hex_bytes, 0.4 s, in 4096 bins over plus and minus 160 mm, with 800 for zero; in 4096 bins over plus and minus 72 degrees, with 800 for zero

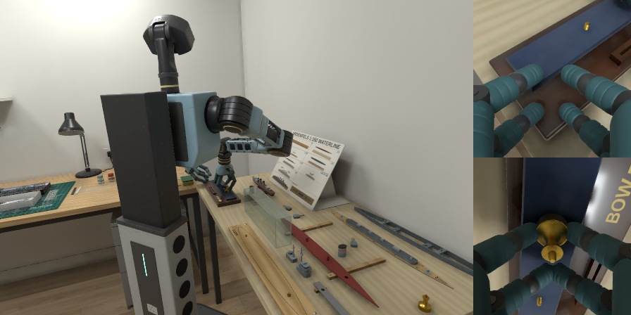R -87 496 1255, -6 99 11, -88 0 -47, 17, tips 19 -17 130, 19 17 131, -19 5 126, -19 -4 126. L -194 491 1413, 77 57 -29, -35 0 -94, 13, tips 19 15 131, 19 -15 131, -19 -15 131, -19 14 131. Base. Camera 537, -2 27 96, 100 6 0

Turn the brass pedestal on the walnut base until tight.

85174C7FD8B9800D95FB98008128038007F37F88007F980C800800800800800800800800800E10800800800800800800800800800800800800800800800
